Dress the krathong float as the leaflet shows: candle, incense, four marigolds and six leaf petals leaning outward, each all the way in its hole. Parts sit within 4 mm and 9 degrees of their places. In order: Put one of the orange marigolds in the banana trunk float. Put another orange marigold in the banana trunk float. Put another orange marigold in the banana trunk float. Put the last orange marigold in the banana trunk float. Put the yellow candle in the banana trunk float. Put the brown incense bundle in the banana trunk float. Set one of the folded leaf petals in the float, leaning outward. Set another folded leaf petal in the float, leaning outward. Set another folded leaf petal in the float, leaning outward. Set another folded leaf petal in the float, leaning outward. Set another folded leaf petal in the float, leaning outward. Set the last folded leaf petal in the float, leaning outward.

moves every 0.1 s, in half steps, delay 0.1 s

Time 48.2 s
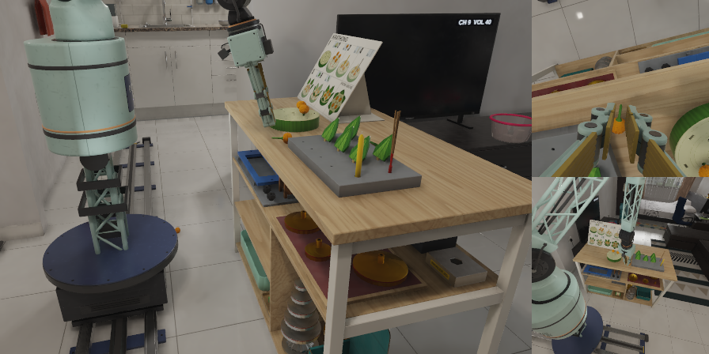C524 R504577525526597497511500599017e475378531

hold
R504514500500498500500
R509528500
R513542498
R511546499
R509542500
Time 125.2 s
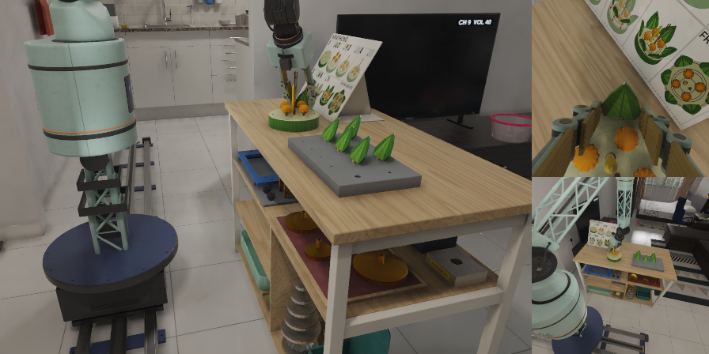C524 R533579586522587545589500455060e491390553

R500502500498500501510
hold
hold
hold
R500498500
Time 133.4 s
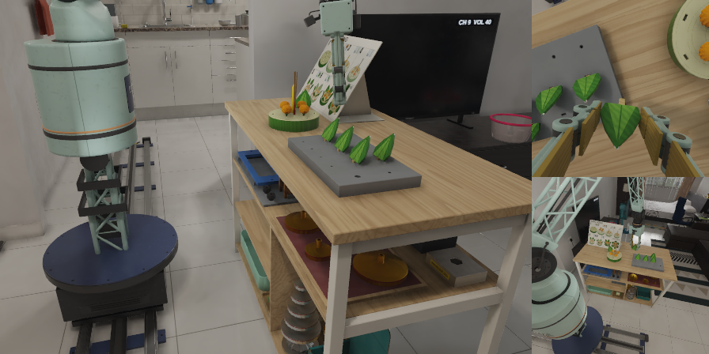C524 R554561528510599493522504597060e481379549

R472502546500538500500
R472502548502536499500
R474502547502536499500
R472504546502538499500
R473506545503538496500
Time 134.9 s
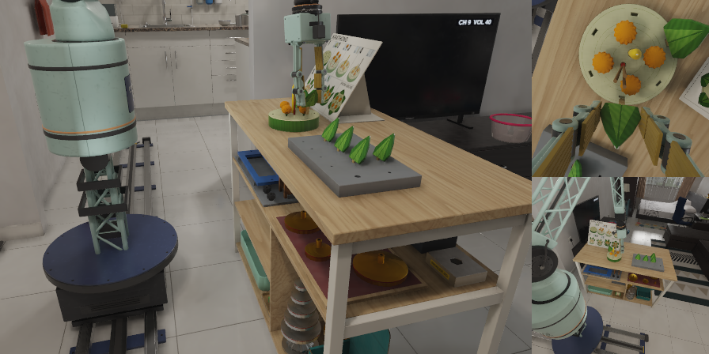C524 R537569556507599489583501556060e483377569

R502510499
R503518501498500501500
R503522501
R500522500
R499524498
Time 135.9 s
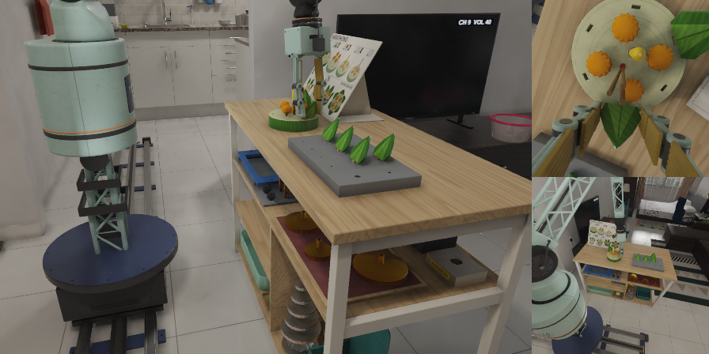C524 R537578556506599488583501556060e489385569

hold
hold
R500502500501500502510
hold
hold
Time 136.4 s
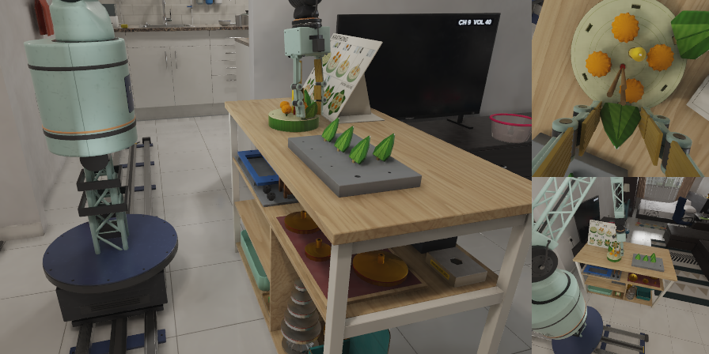C524 R537578556506599488583501556061e489385569

R500500500
R500492500
R499478503
R498458501499498498500
R498438496499492498500
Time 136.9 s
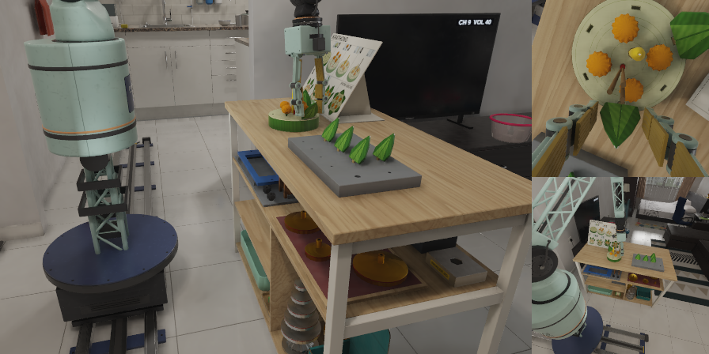C524 R537577556506599488583501556070e488383569

R501434488500482500500
R503446476499472503500
R504464464500466504503
R505476457498464505500
R507482452498464505500
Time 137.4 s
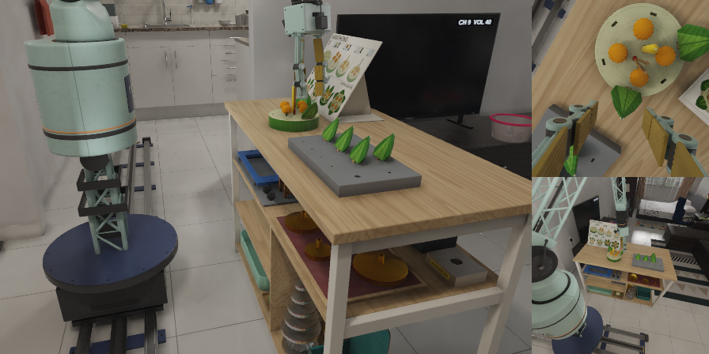C524 R538561550508599489568502574071e478372564

R509488451500464504500
R507492447501464506500
R507496447500464504500
R510498448500464504500
R508500449500462504500
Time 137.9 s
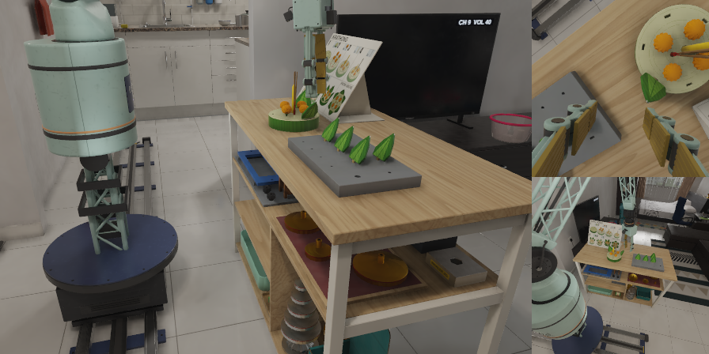C524 R540559538507599492541504591073e477372556

R510500448501462502500
R507502447501464502500
R508502449503464501500
R509504451503464501500
R508506449502464499500
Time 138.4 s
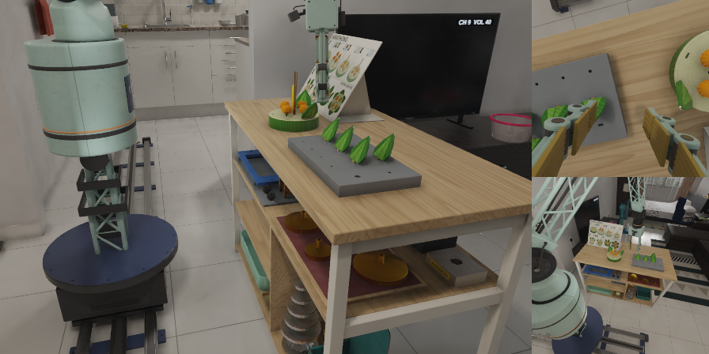C524 R542559524506600497507503600073e477375544

R506508450502464499500
R508516453504468498500
R510524457504474498500
R506530468502484499500
R504528485
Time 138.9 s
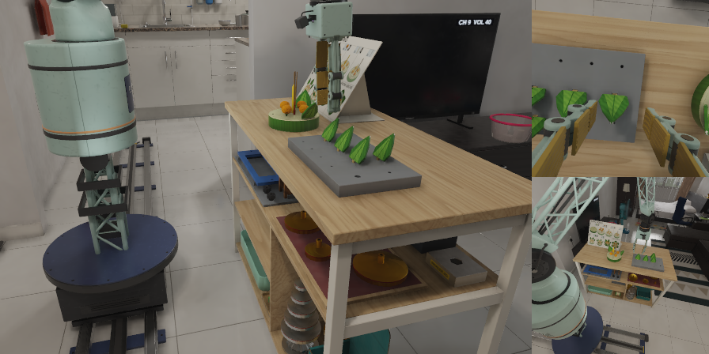C524 R544563511506600502476500597073e478380533

R501520497497498499500
hold
hold
hold
hold
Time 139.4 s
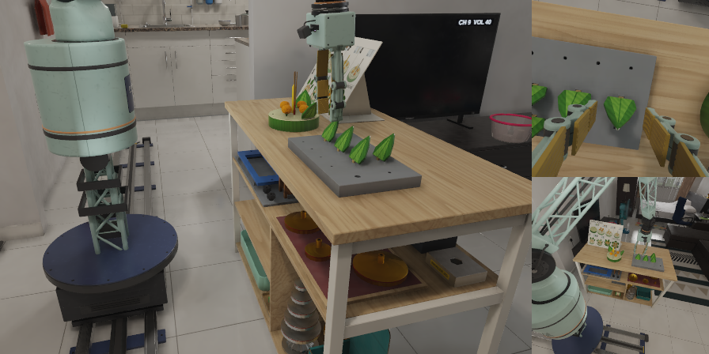C524 R545567509506600502472500596073e480384531

R501516502500502500500
R503534501
R504550500500502500500
R504552500501502497500
R503546501
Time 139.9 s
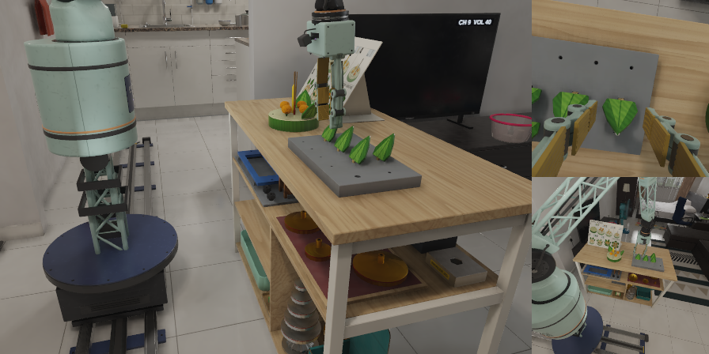C524 R545573509506600502473500596073e483388530

R503534501499500498500
R501518502
hold
hold
R502498499500500500477
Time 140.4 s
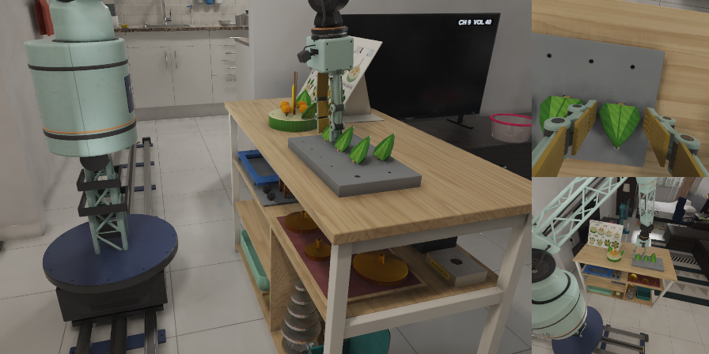C524 R546581509507600502474500597073e487394529

hold
hold
hold
hold
hold
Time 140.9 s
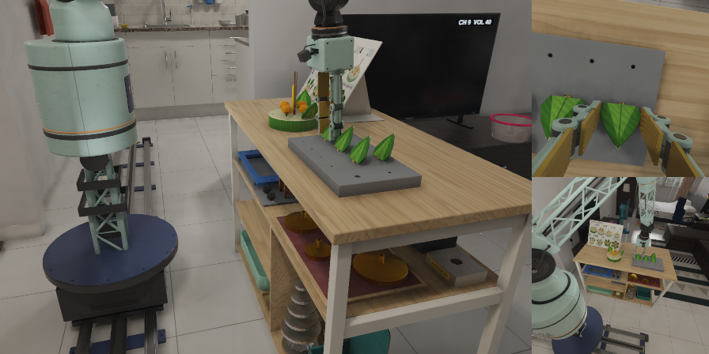C524 R546581509507600502474500597060e487394529

hold
hold
R500488500
R500472500
R501448502
R503434510
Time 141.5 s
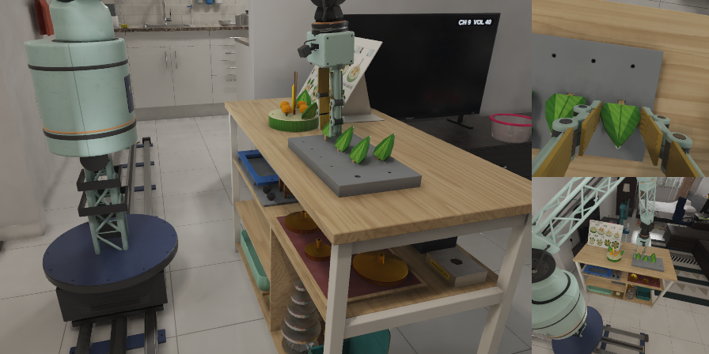C524 R546577509507600502474500597060e485392529

R503428532500502500500
R502432557500506500500
R502444580500508500500
R501456591502508499500
R501468600503508501500
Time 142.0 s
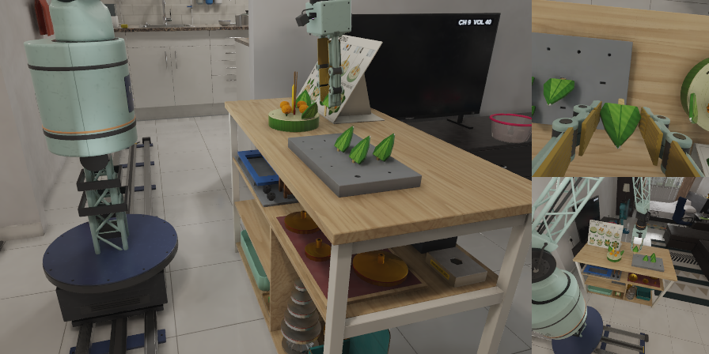C524 R547559523509600501479501598060e478377540

R500472603503508501500
R501480605504508498500
R500484606504508498500
R500494606504508498500
R499504604504508500500
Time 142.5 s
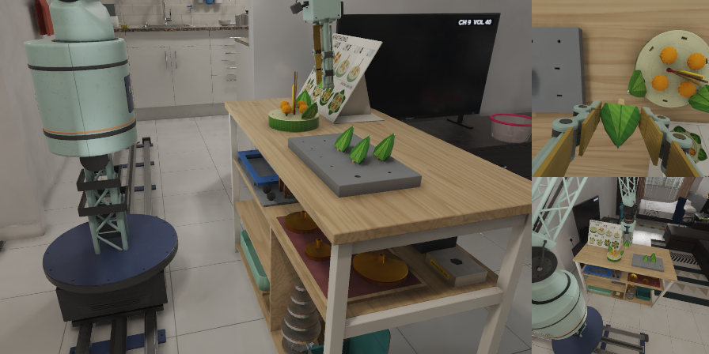C524 R546553554511599500488502599060e475369563

R500524597504508498500
R501542587504506498500
R501556560504504498500
R498560532504504498500
R499550512
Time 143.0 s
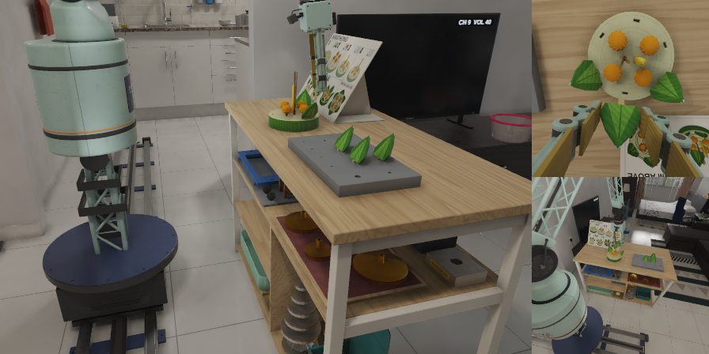C524 R546564573512599500494501600060e482375575

R499534503
R499514498
hold
R500500500
hold
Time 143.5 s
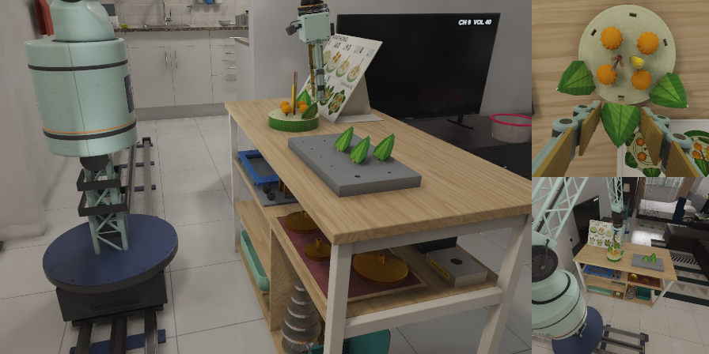C524 R546569574512599501494500600060e484378574

R500502500
R502510499501500502500
R502518499502500504500
R502524499
R499522498
R500524500
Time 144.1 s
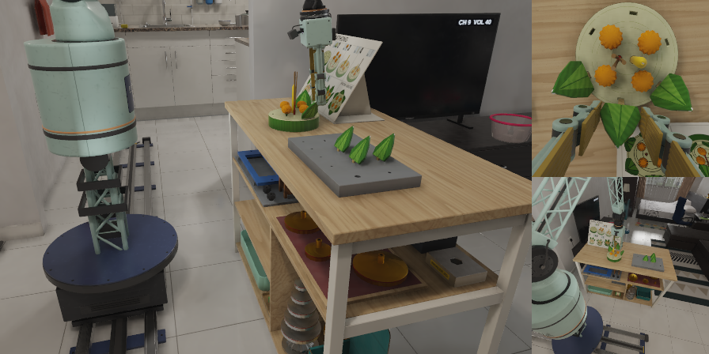C524 R546573574510599502494499600060e487381574

R500528500
R500524500
R500518500
hold
hold
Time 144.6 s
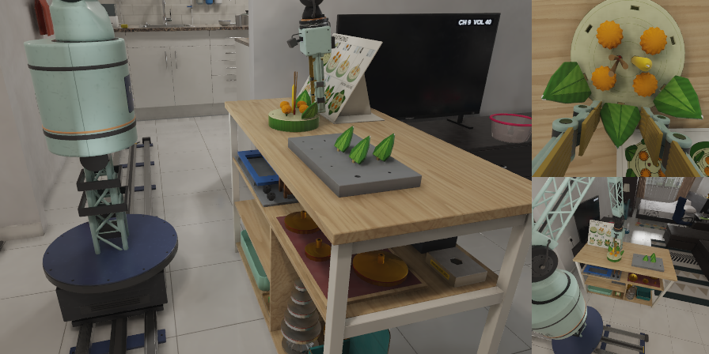C524 R546578574511599502494499600060e490386574

hold
R500502500500500500510
hold
hold
hold
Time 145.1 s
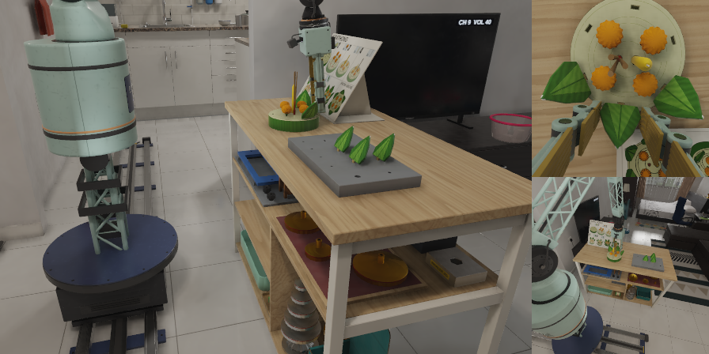C524 R546578574511599502494499600066e491386574

hold
hold
R500492500
R497478499
R498454496
R499430489501500497500
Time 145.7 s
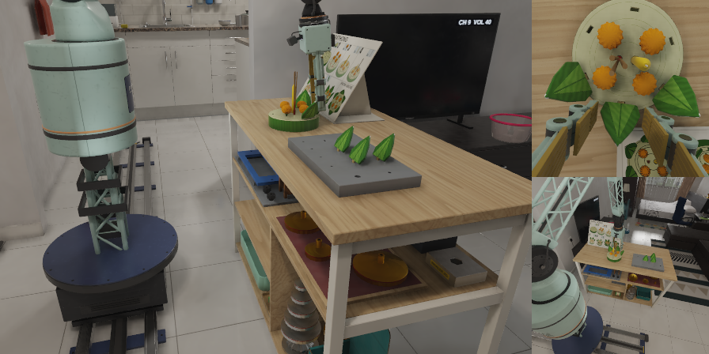C524 R546575574511599502494499600070e489384574

R503422470
R510428439499498498500
R519446414500496500503
R523464399498496501500
R528480392499494503500
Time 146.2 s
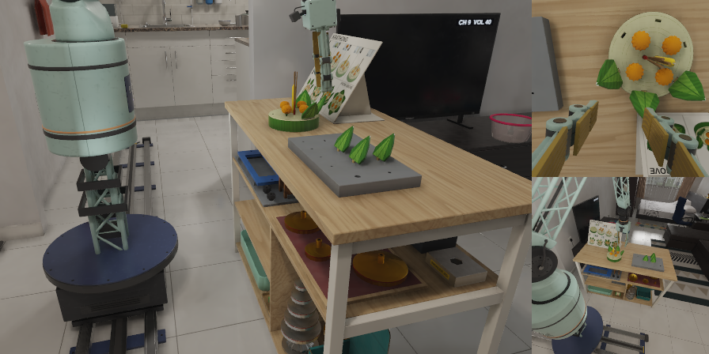C524 R549557559513599502492499600070e478372566

R528490392497494504500
R527496390497494504500
R527500390497494504500
R527504390496494502500
R527506390496494502500
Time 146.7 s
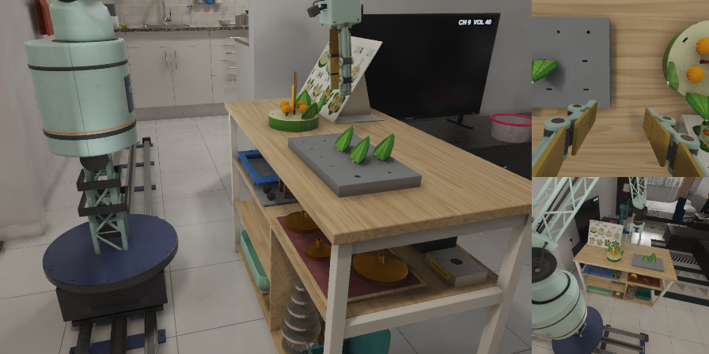C524 R556555529509600503486498599073e479377547

R527506390496492502500
R527512390498492501500
R528512392497492499500
R528512392496492500500
R529516393496492500500
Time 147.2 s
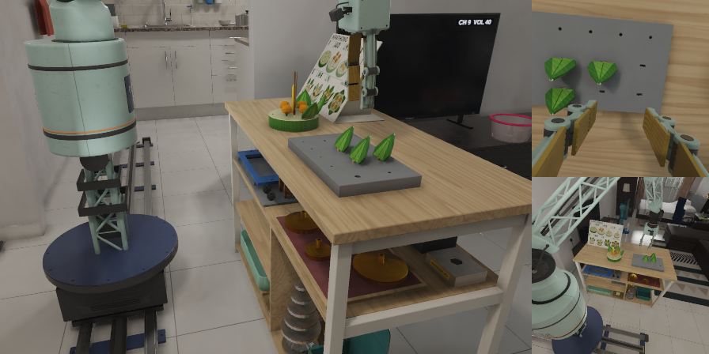C524 R565558496506600504477498597073e483390526

R529520393496492497500
R526524402496494497500
R522528419
R518530446
R510530475496500496500
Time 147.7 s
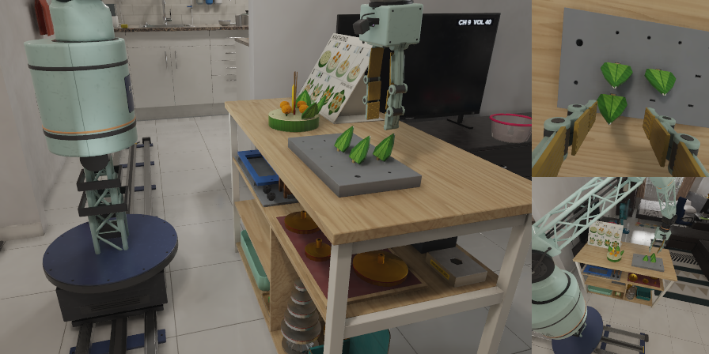C524 R571563474505600504473497596073e486402514

R504524496
hold
hold
hold
R500500500
